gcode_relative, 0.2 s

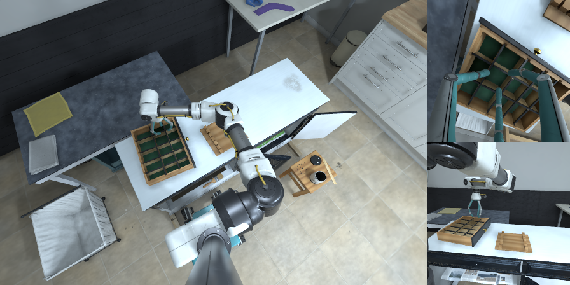R 627 14 128, -2 4 -100, -100 3 2, 49, tips 0 -32 199, 26 16 199, -26 15 199. Camera 33 -29 1157, 34 -17 -92, -45 -89 0

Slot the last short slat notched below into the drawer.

G91 G1 X-25.3 Y-39.5 Z11.0 A-0.4 B-0.4 C0.0 S50.4
